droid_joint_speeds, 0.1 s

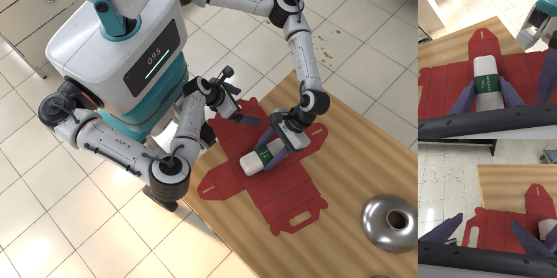R joints 89 1 -112 118 -138 60 73, 317 153 34, 31 48 -82, 87 -48 5, 128. L joints 72 28 -83 79 -72 74 -75, 454 24 31, -28 -51 -82, -88 48 0, 58. Torso joints 374. Base. Camera 633 -328 1063, -32 28 -91, 82 56 -12

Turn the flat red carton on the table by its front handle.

[0.00, 0.01, 0.00, 0.00, 0.00, -0.01, 0.00, 0.00, -0.03, -0.04, -0.01, -0.06, -0.01, -0.01, -0.04, 0.42, 0.000, 0.000, 0.000, 0.00]
